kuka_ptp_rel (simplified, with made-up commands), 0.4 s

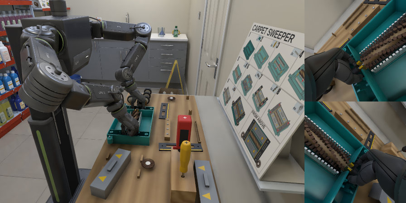R joints 76 60 -118 131 26 -64 92, 375 -201 40, -17 0 -99, 99 0 -17, 14, tips 12 21 104, 13 58 105, 5 37 54, -8 35 48, -18 34 44. L joints 89 16 -129 121 40 -70 124, 374 27 40, -17 0 -98, -98 0 17, 16, tips 12 -20 104, 13 -59 105, 5 -38 54, -8 -35 48, -18 -35 44. Torso joints 820. Base. Camera 531 -886 548, -8 89 -44, 100 9 1

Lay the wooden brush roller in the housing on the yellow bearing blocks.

R: PTP_REL {A1 1.16, A2 0.83, A3 0.49, A4 1.64, A5 1.36, A6 -1.05, A7 -0.71}
R: GRIP(14.5)
L: PTP_REL {A1 4.89, A2 1.96, A3 3.36, A4 4.87, A5 5.23, A6 -2.13, A7 -1.68}
L: GRIP(16.4)
L: SET_index({index_x -0.1, index_y 1.2, index_z 0.0})
